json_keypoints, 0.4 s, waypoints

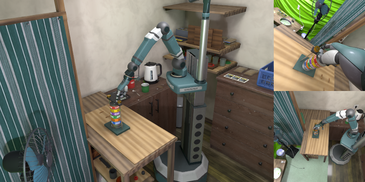R 543 193 285, -8 -3 -100, 93 34 -9, 0, tips 33 78 95, 30 116 118, 5 40 64. Base. Camera 659 1692 1116, -13 -88 -46, -98 17 -5
{"arm": {"points": [552.7, 197.3, 405.0, 533.2, 190.0, 286.4, 551.9, 196.9, 284.6], "thumb": [32.7, 77.9, 94.8], "index": [29.9, 116.5, 118.4], "middle": [5.5, 40.0, 64.0]}, "base": [0.0, 0.0, 0.000]}

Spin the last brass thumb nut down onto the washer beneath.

{"arm": {"points": [526.2, 197.1, 405.1, 507.1, 189.5, 286.5, 525.7, 196.8, 284.7], "thumb": [32.9, 78.3, 94.9], "index": [26.4, 108.3, 121.9], "middle": [5.4, 39.8, 64.6]}, "base": [-0.1, 0.0, -0.001]}
